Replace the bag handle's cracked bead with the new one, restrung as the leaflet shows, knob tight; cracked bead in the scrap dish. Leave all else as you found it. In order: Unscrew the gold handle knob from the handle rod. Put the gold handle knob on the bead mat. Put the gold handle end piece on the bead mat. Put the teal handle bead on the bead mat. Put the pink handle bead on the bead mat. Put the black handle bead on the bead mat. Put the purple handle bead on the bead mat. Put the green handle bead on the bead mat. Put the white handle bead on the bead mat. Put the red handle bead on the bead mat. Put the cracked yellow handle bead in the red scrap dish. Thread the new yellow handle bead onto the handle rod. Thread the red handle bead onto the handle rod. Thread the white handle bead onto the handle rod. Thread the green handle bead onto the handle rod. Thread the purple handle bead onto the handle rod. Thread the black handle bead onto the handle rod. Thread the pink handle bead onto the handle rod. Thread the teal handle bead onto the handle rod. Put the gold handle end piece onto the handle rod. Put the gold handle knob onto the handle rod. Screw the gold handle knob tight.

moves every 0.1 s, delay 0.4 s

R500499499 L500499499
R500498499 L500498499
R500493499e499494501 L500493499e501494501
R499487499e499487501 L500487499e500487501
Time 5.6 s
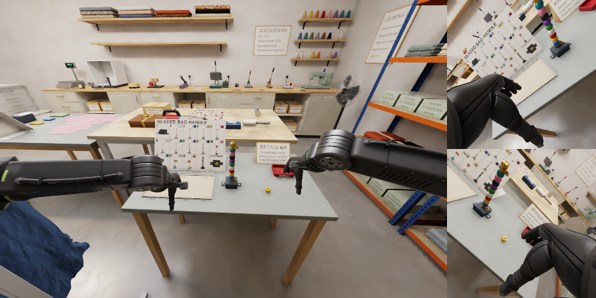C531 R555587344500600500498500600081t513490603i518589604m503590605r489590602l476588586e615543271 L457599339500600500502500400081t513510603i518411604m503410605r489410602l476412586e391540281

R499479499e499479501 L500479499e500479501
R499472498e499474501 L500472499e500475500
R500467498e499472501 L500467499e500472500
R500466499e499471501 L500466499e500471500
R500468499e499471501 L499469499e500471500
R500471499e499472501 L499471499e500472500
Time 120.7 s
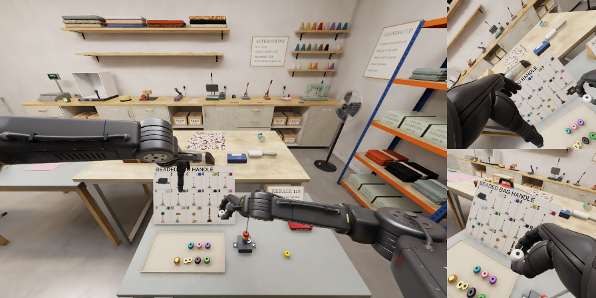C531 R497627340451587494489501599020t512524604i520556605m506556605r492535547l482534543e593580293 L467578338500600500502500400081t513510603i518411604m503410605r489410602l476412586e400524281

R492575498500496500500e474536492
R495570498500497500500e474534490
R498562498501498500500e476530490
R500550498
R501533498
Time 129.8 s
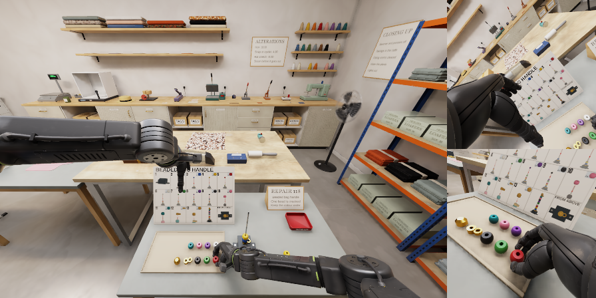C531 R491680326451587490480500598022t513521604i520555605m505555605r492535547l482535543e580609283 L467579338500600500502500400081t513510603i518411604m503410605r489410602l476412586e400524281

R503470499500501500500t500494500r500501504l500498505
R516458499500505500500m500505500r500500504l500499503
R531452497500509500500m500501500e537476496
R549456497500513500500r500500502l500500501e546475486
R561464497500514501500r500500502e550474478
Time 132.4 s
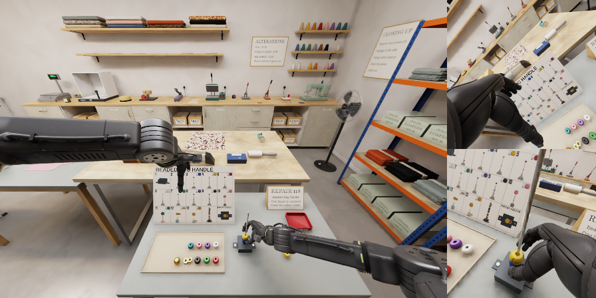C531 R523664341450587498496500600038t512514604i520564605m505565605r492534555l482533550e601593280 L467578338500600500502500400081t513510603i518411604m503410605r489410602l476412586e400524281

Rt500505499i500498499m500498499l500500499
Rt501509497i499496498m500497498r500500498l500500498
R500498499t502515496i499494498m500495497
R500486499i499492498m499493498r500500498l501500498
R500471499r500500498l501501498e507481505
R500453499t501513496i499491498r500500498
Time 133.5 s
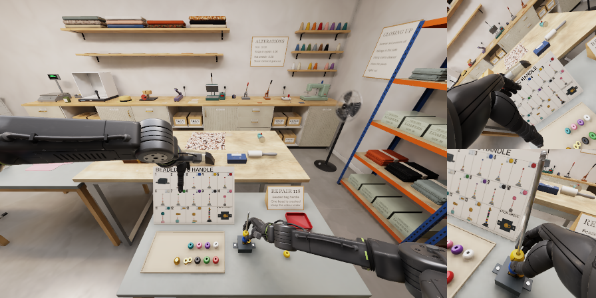C531 R523655341450587499498500600020t513523604i520555605m505556605r492534552l483534547e604587280 L467579338500600500502500400081t513510603i518411604m503410605r489410602l476412586e400524281

R510435503499502499500r500501498l500501498
R522446507499505498500
R536470512499508497500
R546495516498511496500
R551519519498514495500r499501499
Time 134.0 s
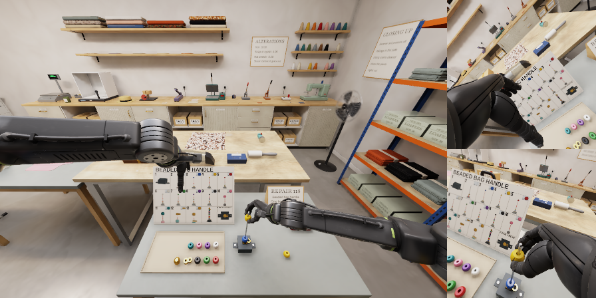C531 R523629341450587499498500600020t513523604i520555605m504556605r492534549l482534544e609574280 L467579338500600500502500400081t513510603i518411604m503410605r489410602l476412586e400524281

R552534519498516495500e505507491
R552541519498516494500e503509494
R551545518498516494500e500512497
R551546518498516494500e498513500
R551546518499517494500e496514502
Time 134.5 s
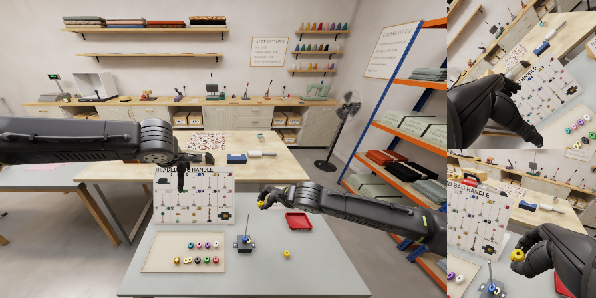C531 R537619347454589503510502600020t513523604i520555605m504556605r492535548l482535543e614567276 L467578338500600500502500400081t513510603i518411604m503410605r489410602l476412586e400524281

R551546518499517494500
R551546519499517493500t500512497
R550546519498517493500
R550546519498517493500
R550546518498517494500
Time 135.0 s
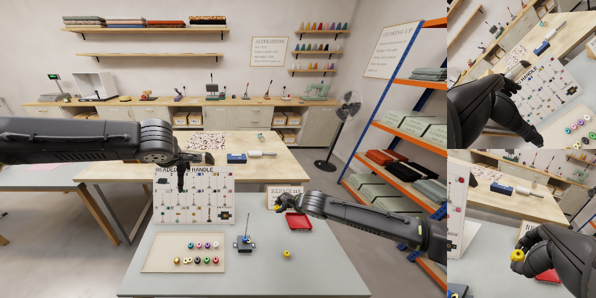C531 R558637355462592510532503595020t513524604i520555605m504556605r491536547l482535543e614571274 L467578338500600500502500400081t513510603i518411604m503410605r489410602l476412586e400524281

R549544518499516494500
R542538515499514494500e480519516
R533530512499512495500e481515515
R521519507
hold
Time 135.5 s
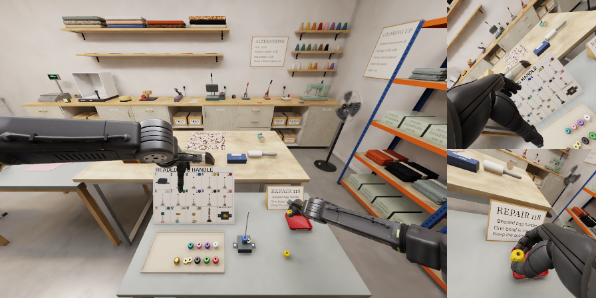C531 R581658364473595515555503584020t512523604i520555605m504556605r491536547l482535543e608581278 L467579338500600500502500400081t513510603i518411604m503410605r489410602l476412586e400524281

hold
hold
hold
hold
hold
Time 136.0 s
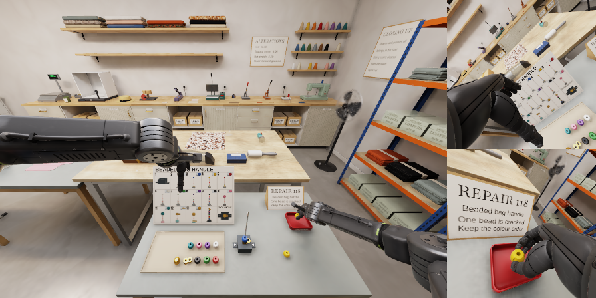C531 R592667368479597516565501576020t512523604i520555605m504556605r491536547l482535543e604584281 L467578338500600500502500400081t513510603i518411604m503410605r489410602l476412586e400524281

hold
R498499499
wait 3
R500510499
R501521499
R501530499i499492498m501493498
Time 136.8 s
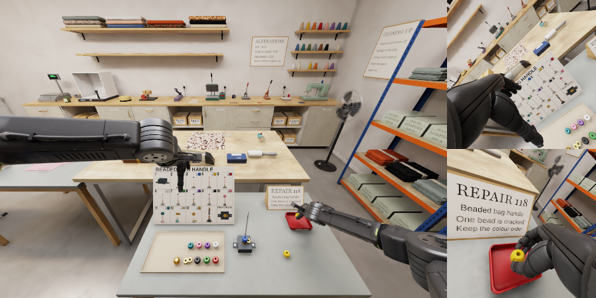C531 R592667368480597516565501576020t512523604i520555605m504556605r491536547l482535543e604584282 L467578338500600500502500400081t513510603i518411604m503410605r489410602l476412586e400524281

R502530499
R501522499
hold
hold
hold
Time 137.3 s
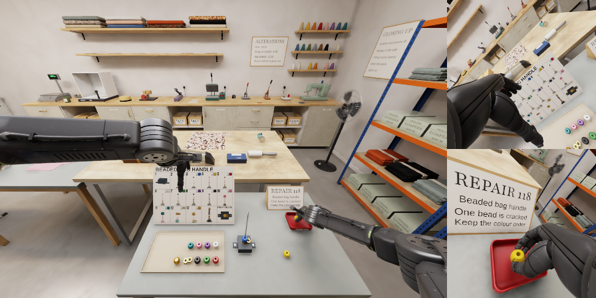C531 R592676368480597516565501576020t512523604i520555605m505556605r491536547l482535543e600589283 L467578338500600500502500400081t513510603i518411604m503410605r489410602l476412586e400524281

hold
hold
Rt501507499i499496499m500497499
R499500499t501500500i500499500m500499500
Rt500499500i500501500m500501500
Rt500499500i500502500m500502500
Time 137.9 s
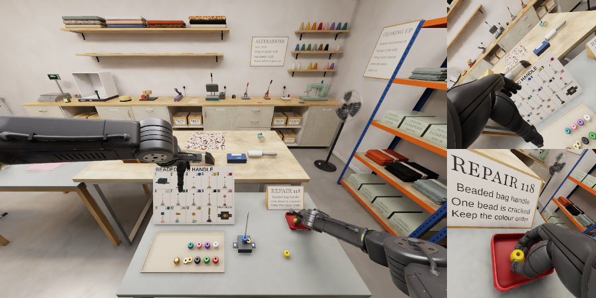C531 R593679369480597516565501576020t512523604i520555605m505556605r491536547l482535543e598591283 L467578338500600500502500400081t513510603i518411604m503410605r489410602l476412586e400524281

Rt500499500i500503500m500503500
R500497499t500498500i500503500m500503500
R500486499t500493500i500507500m500507500r500500501l500500502
R499474497501500500500r500498505l500499503
R494467490502497501500t501496500l500498505e522478489
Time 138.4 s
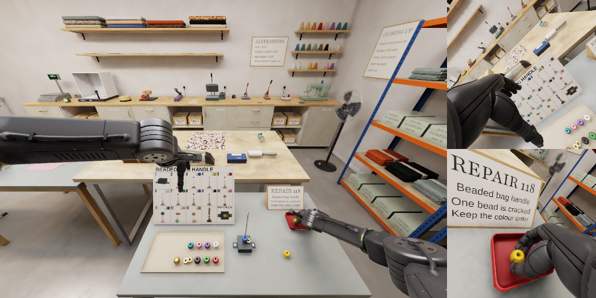C531 R593679369480597516565501576023t512521605i520556605m505557606r491536547l482535543e598592283 L467578338500600500502500400081t513510603i518411604m503410605r489410602l476412586e400524281

R489468479502493503500i500502500r500499502
R480481465503488506500r500500502l500500502
R473495453504484509500l501500501
R468506444505480510500r500500502l501500501
R465511441505479511500r500500502l500500501
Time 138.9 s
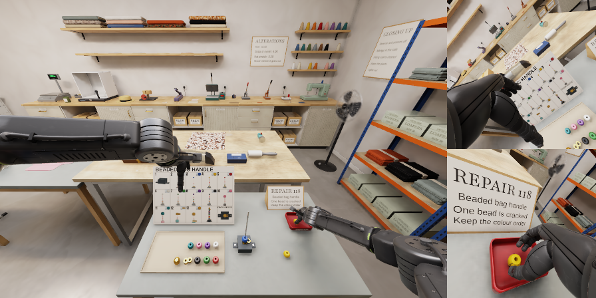C531 R592673368480596517565500576037t512514605i520564605m505564606r491534551l482534546e602588281 L467578338500600500502500400081t513510603i518411604m503410605r489410602l476412586e400524281

R465512440505478511500l500500501
R465513442505479511500r500500502l500500501
R470511449504482510500
R476509458503485508500
R485506473502490505500
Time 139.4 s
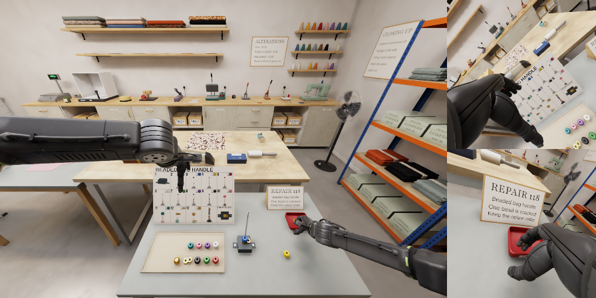C531 R582670351467593517547501588038t513514605i520564605m505565606r491534554l482533549e613585268 L467578338500600500502500400081t513510603i518411604m503410605r489410602l476412586e400524281

R492503485
hold
hold
hold
hold
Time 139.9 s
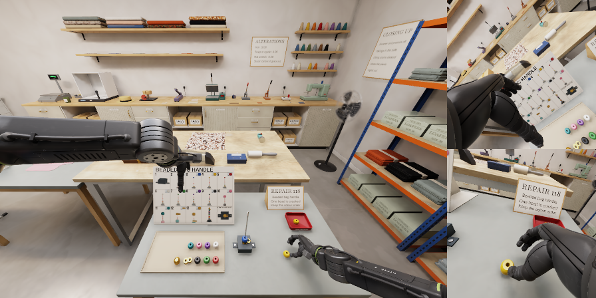C531 R570674333453587513525500597038t513514605i520564605m505565606r491534556l482533550e617589256 L467578339500600500502500400081t513510603i518411604m503410605r489410602l476412586e400524281

hold
R497505499
R495511499
R493515499
R493514499
R495510499
R497505499500500500500
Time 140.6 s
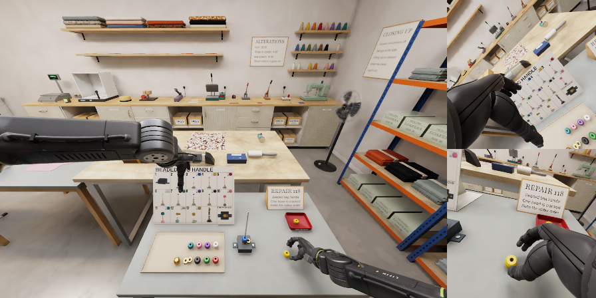C531 R570675331452587512524500597038t513514605i520564605m505565606r491534556l482533550e617589255 L467578339500600500502500400081t513510603i518411604m503410605r489410602l476412586e400524281

hold
hold
hold
R499500499t500506500i500494500m500494500
Rt500512500i500489500m500488500
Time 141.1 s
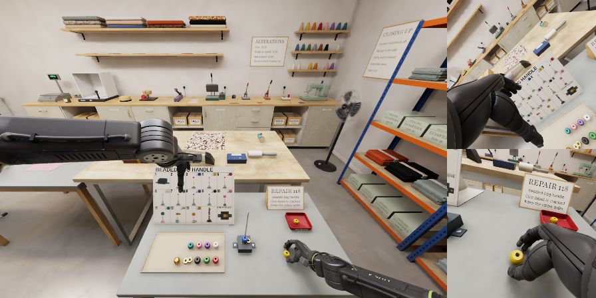C531 R567680331451587512524500597038t513514605i520564605m505565606r491534556l482533550e615594256 L467579339500600500502500400081t513510603i518411604m503410605r489410602l476412586e400524281

R500500499t500503500i499499500m500498500
R500500499t500508498i499496499m500496498r500500499l501500499
Rt500500499i500495500m500498500r501500500l501500500
Rt500504499i500497499m500496499r500500499
Rt501509498i499496499m500495499r500500498l500500499
R499497499t502516496i499495498m500494497l500500498
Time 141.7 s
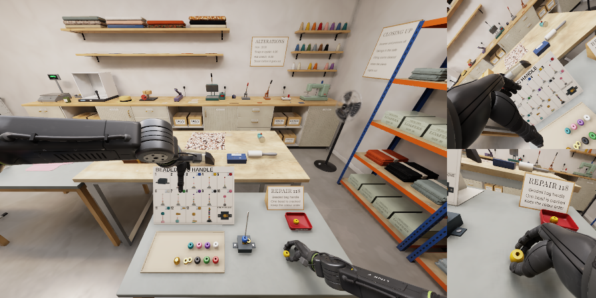C531 R567680331451587512524500597025t513521605i520559605m505558606r491534556l482533550e615594256 L467579339500600500502500400081t513510603i518411604m503410605r489410602l476412586e400524281

R499485499r500500497e505486505
R498469500i499493499m499493498l501500498
R491451502500498500500r500500498l501500498
R482440503500496500500i499493498r500500498
R472435505500494500500r500500498l500500498
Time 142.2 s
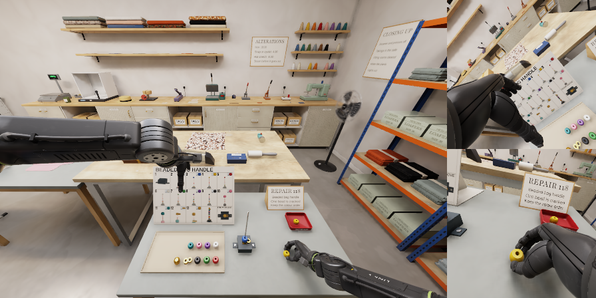C531 R567679331451587512523500597020t513524604i520557605m506556605r492534553l482533548e615593256 L467579339500600500502500400081t513510603i518411604m503410605r489410602l476412586e400524281

R465434506500493500500
R461435507499492500500t500513496r500500498l500500498
R459435508499492501500
R458435508500491501500
R458435508500491501500e495479520
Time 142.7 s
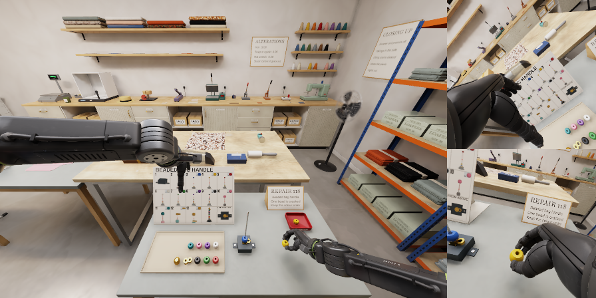C531 R562660333451587511520499598019t513524604i520556605m505555605r492534550l483533545e619582258 L467579339500600500502500400081t513510603i518411604m503410605r489410602l476412586e400524281

R458434508500491500500r500501499l500501499e493478523
R457436508500492500500e490477527
R451445510500492500500e483484534
R447459511500492500500e476490540
R451482510500494500500r499501499l500501500e476500537
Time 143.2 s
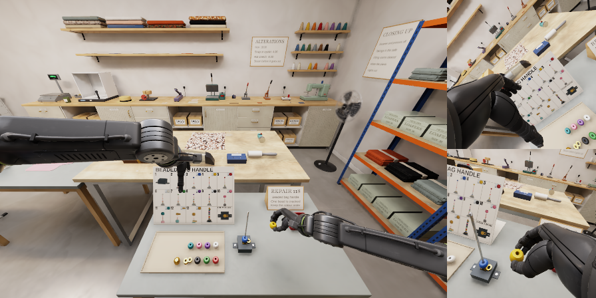C531 R546634336450586505509500600019t513524604i520556605m504555605r492534549l482533544e620572263 L467579339500600500502500400081t513510603i518411604m503410605r489410602l476412586e400524281

R462501507500496500500e478505530
R478508504
hold
R497502499
hold
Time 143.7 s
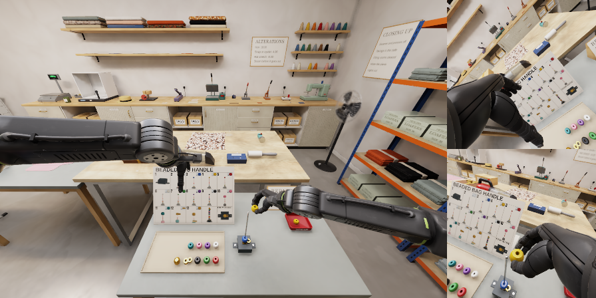C531 R525617341450587499499500600019t513524604i520556605m504555605r491535547l482535543e612567278 L467579338500600500502500400081t513510603i518411604m503410605r489410602l476412586e400524281

hold
hold
hold
hold
R500500498
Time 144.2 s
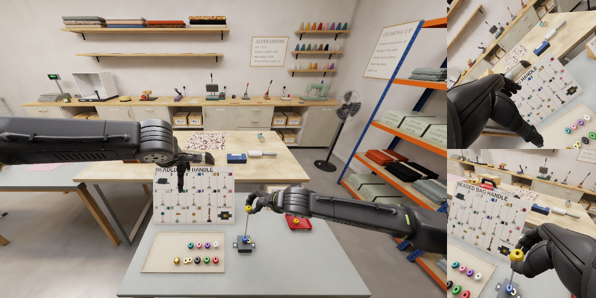C531 R523619341450587499498500600019t513524604i520556605m504555605r491535547l482535543e610568281 L467578338500600500502500400081t513510603i518411604m503410605r489410602l476412586e400524281

R501500498
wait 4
R499500499
R499501499
R499502499
R499504499t499512496m501493497r500501500
R499505499
R500505498
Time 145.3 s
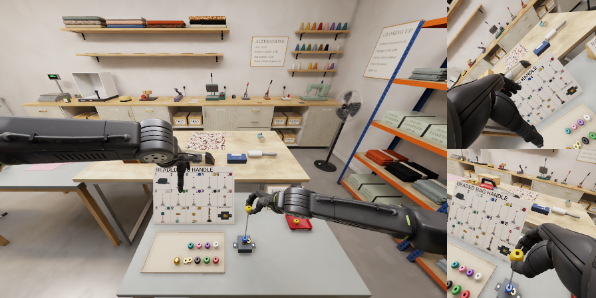C531 R523619341450587499498500600019t513524604i520556605m504555605r491535547l482535543e610568280 L467579338500600500502500400081t513510603i518411604m503410605r489410602l476412586e400524281

Rt501510498i499495499m500494498
Rt501508498i499496499m500495498
hold
R499500499t501509498
hold
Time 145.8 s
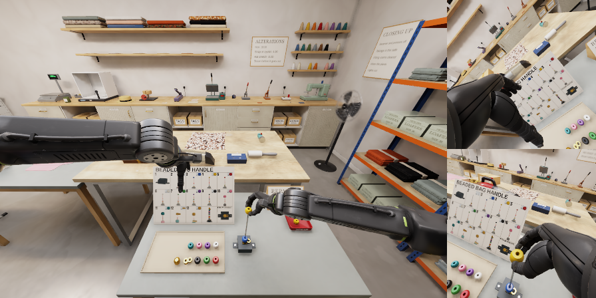C531 R523621341450587499498500600019t511524604i520556605m506556605r491536547l482535543e610569281 L467579338500600500502500400081t513510603i518411604m503410605r489410602l476412586e400524281

hold
R500512499
R500526499
R500543499
R500553499
R500559498t502510497
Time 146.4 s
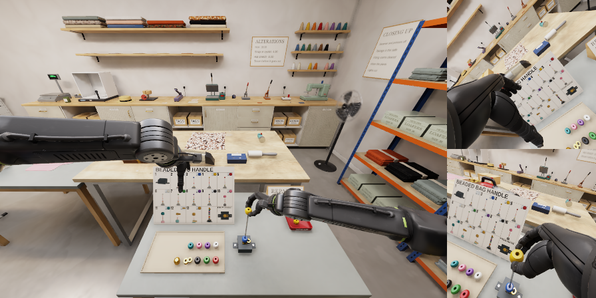C531 R523622341450587499498500600020t512523604i520556605m506556605r491536547l482535543e609569281 L467578338500600500502500400081t513510603i518411604m503410605r489410602l476412586e400524281

R500562498t502512497i499495499m499494498e488532501
R500562498t502513497e486533501
R500561498t502513496i499494498m500493497e485533500
R500554498i499493498m500493497
R500544498t501513496
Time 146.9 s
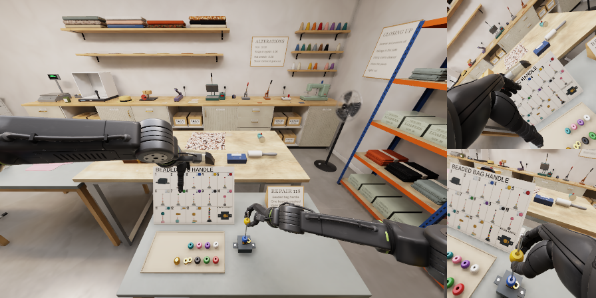C531 R523640341450587499498500600020t512523604i520556605m506556605r491536547l482535543e607578281 L467579338500600500502500400081t513510603i518411604m503410605r489410602l476412586e400524281

R500528498
hold
hold
hold
hold
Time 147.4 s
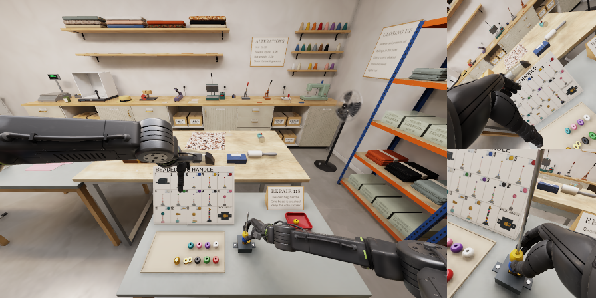C531 R523663341450586499498500600019t513524604i519556605m505555605r491536547l482535543e601592280 L467578338500600500502500400081t513510603i518411604m503410605r489410602l476412586e400524281

Rt500507499i500497500m500497499
R501501499t500499500i500499500m500499500
Ri500501500m500501500
R503499499t500499500i500502500m500502500
R512493498t500499500i500502500m500503500
R521486493t500498500i500502500m500503500
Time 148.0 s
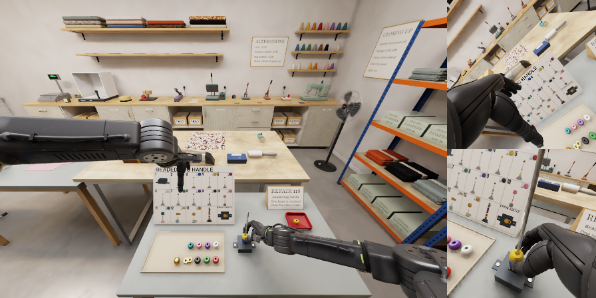C531 R523664341450587499498500600020t513524604i520556605m505555605r491536547l482535543e601593280 L467578338500600500502500400081t513510603i518411604m503410605r489410602l476412586e400524281

R520484474t500493500i500506500m500507500r500500501l500500501
R510485456i500505500r500498505l500498504
R484490454r500499504l500499503e509504485
R459493463500499500500i500501500
R440501478500498500500t500499500i500501500r500500502l501499503
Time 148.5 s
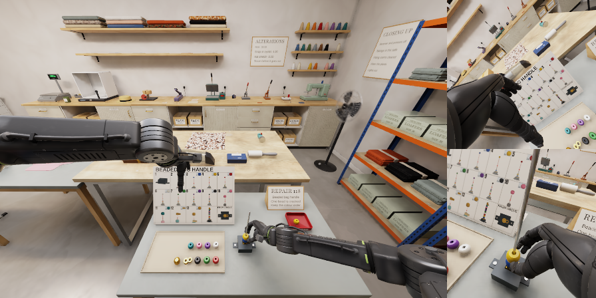C531 R526663340450587499498500600025t513521604i520559605m505559605r491536547l482535543e603591278 L467578338500600500502500400081t513510603i518411604m503410605r489410602l476412586e400524281

R432510489500496500500
R433523497500492500500e452530527
R439532500500488501500r500500502l500500501e450526526
R450534501500487500500l500500501
R462530501500489500500
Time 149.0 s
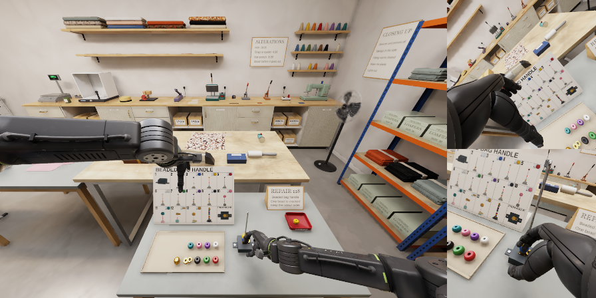C531 R519659327450587499497500600037t513515604i520564605m505565605r491535552l482533547e605593275 L467578339500600500502500400081t513510603i518411604m503410605r489410602l476412586e400524282

R477520501501493500500r500500501
R489510501501496500500
Rr500499501
R500501499
hold
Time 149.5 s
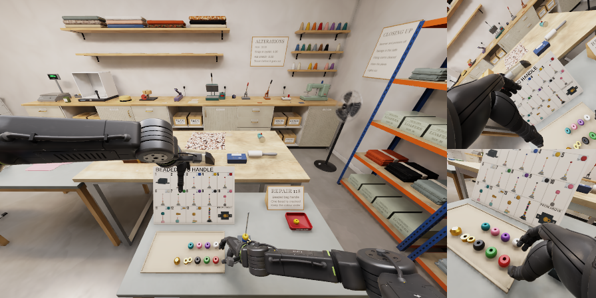C531 R496671326451587491484500599037t513515604i520564605m505565605r492534554l482532550e587603284 L467578338500600500502500400081t513510603i518411604m503410605r489410602l476412586e400524281

hold
R498505498
R495511498
R493515497
R493516497
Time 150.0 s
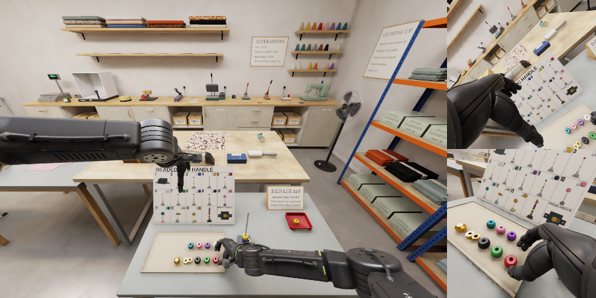C531 R493673326451587490480500598037t513515604i520564605m505565605r492533556l482532550e584605284 L467578338500600500502500400081t513510603i518411604m503410605r489410602l476412586e400524281

hold
R498506498
hold
hold
hold
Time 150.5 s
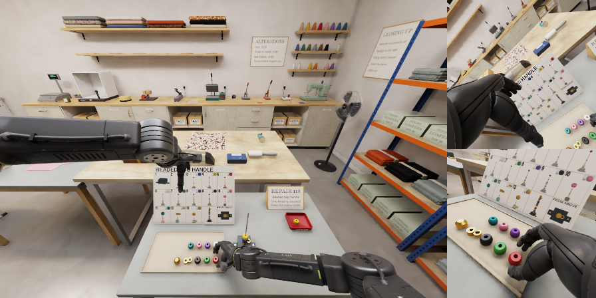C531 R491678326451587490480500598037t513515604i520564605m505565605r492533556l482532550e582608284 L467578338500600500502500400081t513510603i518411604m503410605r489410602l476412586e400524281

R500500499t500503500i500497500m500497500
R501501499t500508500i500492500m500492500
Rt500509500i500490500m500491500
Rt500505499i500498499m500498499r500500499
R500500499t499500500i500498500m500499500r500501500
Rt500499500i500499500m500497500
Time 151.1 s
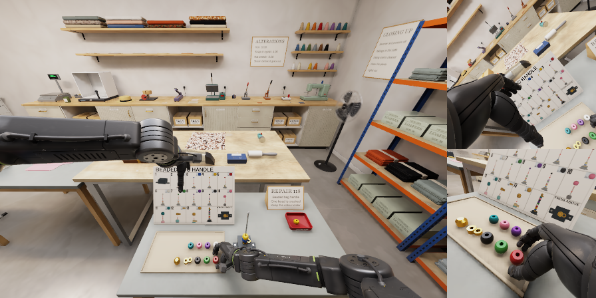C531 R491679326451587490480500598034t513516604i520563605m505563605r492533556l482532550e581609283 L467578338500600500502500400081t513510603i518411604m503410605r489410602l476412586e400524281

Rt500505500i499496500m500497500
R500497499t501511497i499494498m500495498r500500497l500501498
R500487499t501515496i499493498m500494498l501500498
R501473499l501500498e509484509
R502456500500501500500i499492498m500493497r500500498l501500498e514475513
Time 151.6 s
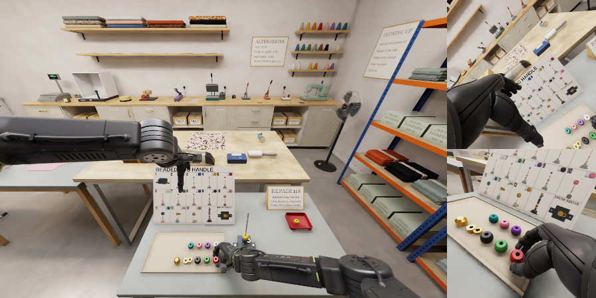C531 R491680326451587490480500598023t513521604i520556605m505556605r492534556l482532550e581609283 L467578338500600500502500400081t513510603i518411604m503410605r489410602l476412586e400524281

R504443501499502500500m500493497r500500498
R506434502499503500500r500500498l500500498
R507431502499503500500t501513496m499494498r500500498l500500498
R509430502500504500500e519464511
R509430503500504500500r500500498l500501498e517463510
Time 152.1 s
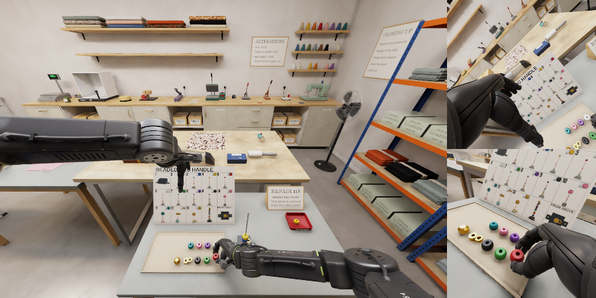C531 R491671326451587491481500598020t512523604i520556605m505555605r492534552l483533547e583606285 L467579338500600500502500400081t513510603i518411604m503410605r489410602l476412586e400524281

R510430503500505500500e517462509
R510430504500505501500e514462508
R515432506500505500500r500501499l500501499
R522437509500505500500
R535449515500504500500
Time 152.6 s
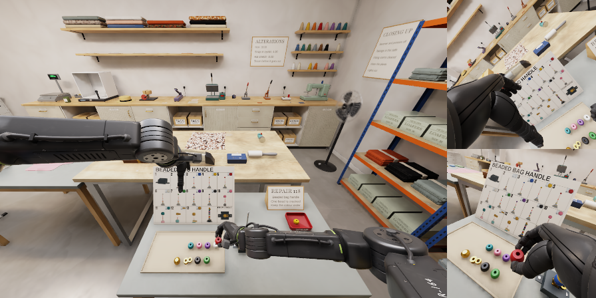C531 R494643327451587493486500599020t512523604i520556605m505555605r492534549l482534544e591592289 L467579338500600500502500400081t513510603i518411604m503410605r489410602l476412586e400524281

R547463521500504500500
R555478526499504500500r499501499e533476475
R557490527500504500500e530479474
R547503522e522490478
R533512515500502500500e513498485
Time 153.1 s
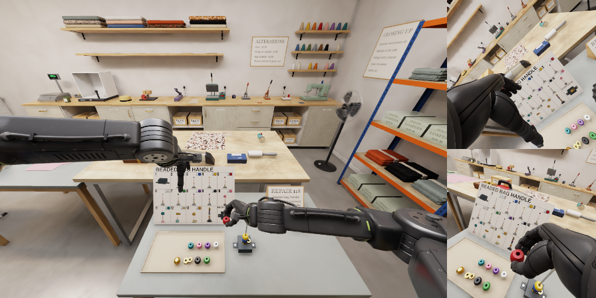C531 R503619331450587497493500600020t512523604i520556605m505555605r492535548l482535543e599577290 L467578338500600500502500400081t513510603i518411604m503410605r489410602l476412586e400524281

R518512508
R508508503
R502503500
hold
hold
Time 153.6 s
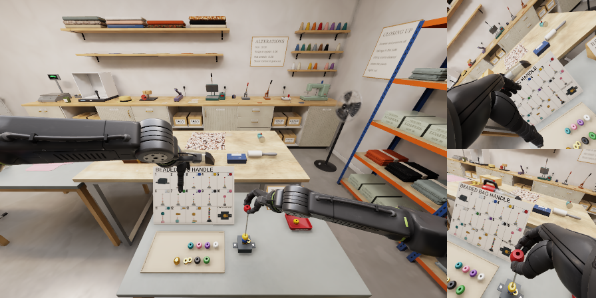C531 R522618341450587499497500600020t512523604i520556605m505555605r491536547l482535543e609571280 L467578338500600500502500400081t513510603i518411604m503410605r489410602l476412586e400524281

hold
R498500499
R497501499
R498502499
R499504499
R499505498
R499505498
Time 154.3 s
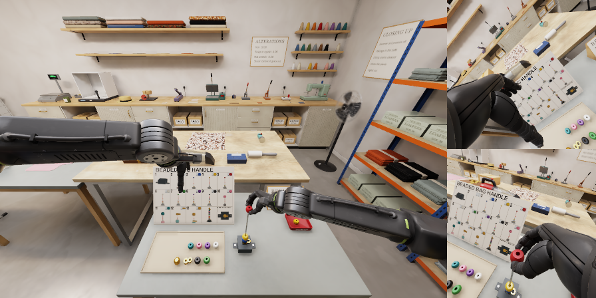C531 R523619341450587499498500600020t512523604i520556605m505555605r491536547l482535543e610572280 L467579338500600500502500400081t513510603i518411604m503410605r489410602l476412586e400524281

hold
R500502499
hold
R500500499
hold
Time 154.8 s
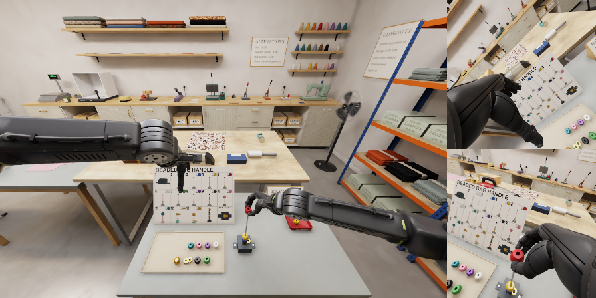C531 R522621341450587499498500600020t512523604i520556605m505555605r491536547l482535543e609572280 L467579338500600500502500400081t513510603i518411604m503410605r489410602l476412586e400524281

hold
R500510499
R500522499
R500537499
R500547499
R500553498
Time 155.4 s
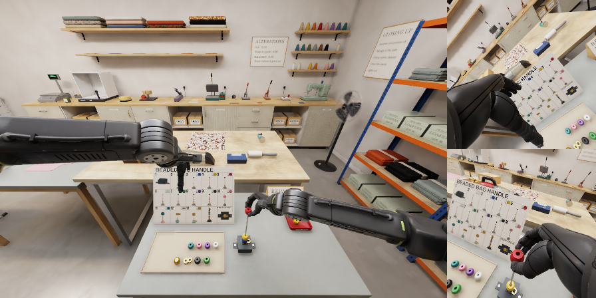C531 R522622341450587499498500600020t512523604i520556605m505555605r491536547l482535543e609573280 L467579338500600500502500400081t513510603i518411604m503410605r489410602l476412586e400524281

R500555498e489527501
R500556498e488527501
R500554498e487528500
R500548498e488525499
R500537498
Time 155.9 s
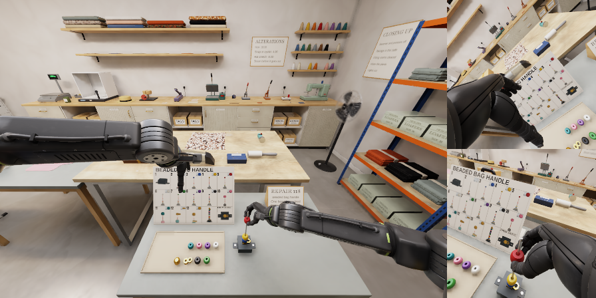C531 R522638341450587498498501600020t512523604i520556605m505555605r491536547l482535543e607580280 L467579338500600500502500400081t513510603i518411604m503410605r489410602l476412586e400524281

R500523499
R500512499
hold
hold
hold
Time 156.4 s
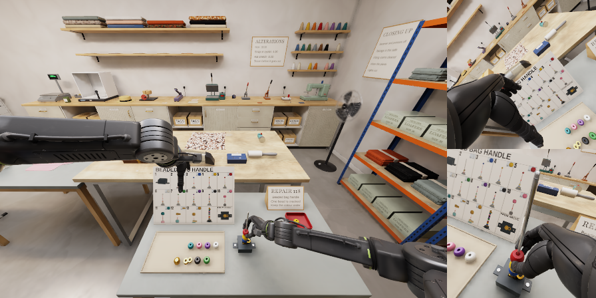C531 R522657341450587498498500600020t512523604i520556605m505555605r491536547l482535543e603590279 L467579338500600500502500400081t513510603i518411604m503410605r489410602l476412586e400524281

Rt500509498i499494499m500495498
R500500499t500503500i500498500m500498500
Rt500499500i500501500m500501500
R502499499t500499500
R512494498t500499500i500502500m500502500
R521488493t500498500i500503500m500503500
